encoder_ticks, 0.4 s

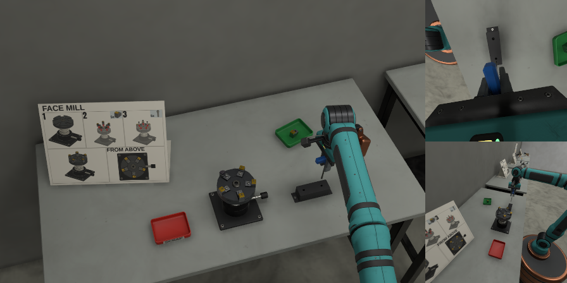R joints -9 -14 105 0 89 72, 508 68 1039, 0 1 -100, 89 45 0, 15. Camera -487 310 2374, 62 8 -78, 10 -99 -2
1951,1891,3240,2052,3061,2867,15

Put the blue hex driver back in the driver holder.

1958,1891,3264,2048,3037,2922,0
